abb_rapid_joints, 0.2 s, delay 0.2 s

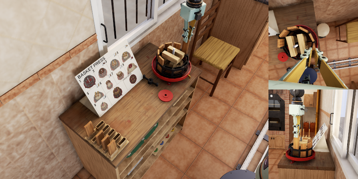R joints 19 45 80 0 56 -1, 880 -297 1106, -1 0 -100, -31 -95 1, 11. Torso joints 216. Camera 375 819 2051, 41 -47 -78, -77 -64 -1
MoveAbsJ [19.2,44.7,79.9,-0.4,55.7,-1.0], vmax, fine, tool0;
g_MoveTo 10.6;
Set_torso [216.5];

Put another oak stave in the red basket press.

MoveAbsJ [19.2,47.2,82.0,-0.4,50.9,-1.0], vmax, fine, tool0;
g_MoveTo 0.0;
